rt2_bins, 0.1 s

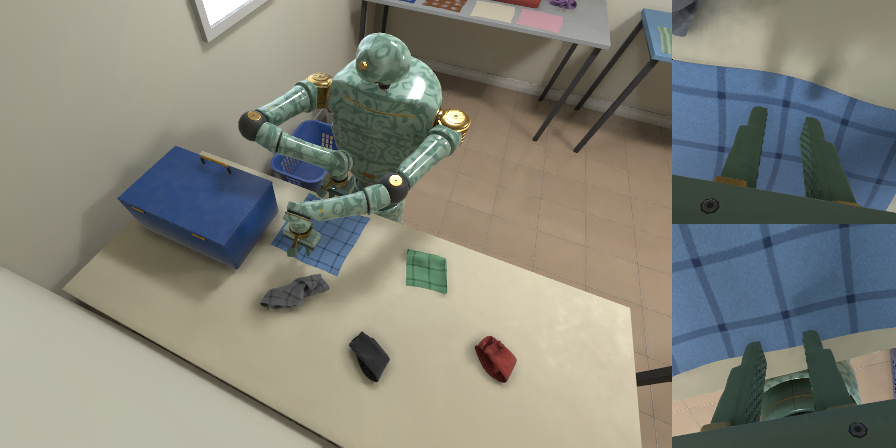R 372 -50 41, 1 -1 -100, -5 -100 1, 29. L 603 -66 41, -1 0 -100, -5 -100 1, 26. Base. Camera 1030 238 960, -51 -23 -83, -42 91 1

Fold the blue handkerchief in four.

0 128 128 128 128 128 128 188 128 128 128 128 128 128 194 128 128 128
